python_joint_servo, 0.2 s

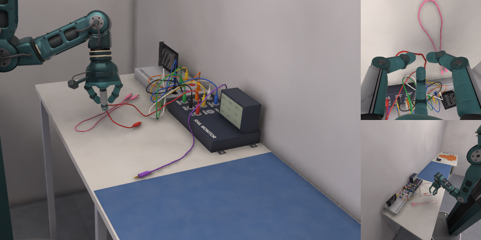R joints 40 -13 129 -21 -111 -96, 261 -133 92, 28 23 -93, 61 71 36, 23, tips 0 -19 152, 17 10 152, -17 10 152. Torso joints 779. Base. Camera -589 -1072 677, 71 54 -45, 63 -77 6
arm.servo_j([0.705, -0.225, 2.243, -0.360, -1.946, -1.677])
arm.gripper.move(0.023)
arm.move_thumb(0.000, -0.019, 0.152)
arm.move_index(0.017, 0.010, 0.152)
arm.move_middle(-0.017, 0.010, 0.152)
torso.move(0.779)
base.move(0.000, 0.000, 0.000)

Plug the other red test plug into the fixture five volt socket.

arm.servo_j([0.845, -0.275, 2.274, -0.198, -1.940, -1.413])
arm.gripper.move(0.018)
arm.move_thumb(0.000, -0.018, 0.152)
arm.move_index(0.015, 0.009, 0.151)
arm.move_middle(-0.015, 0.009, 0.151)
